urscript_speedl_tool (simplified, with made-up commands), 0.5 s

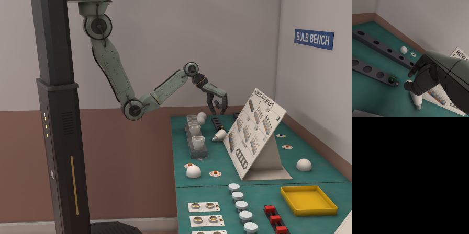R 208 476 1732, 7 100 -2, 99 -7 -9, 7, tips 20 37 148, 21 75 150, 8 52 90, -13 49 79. Base. Camera 593, 0 28 96, 100 2 0

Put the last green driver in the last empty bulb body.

speedl(in_tool([0.062, 0.024, 0.062, 0.00, 0.00, 0.00]), a=5)
rq_move(238)
set_thumb([0.000, 0.000, 0.000])
set_index([0.000, 0.000, 0.000])
set_middle([0.000, 0.000, 0.000])
set_ring([0.000, 0.000, 0.000])
set_base([0.000, 0.000, 0.000])
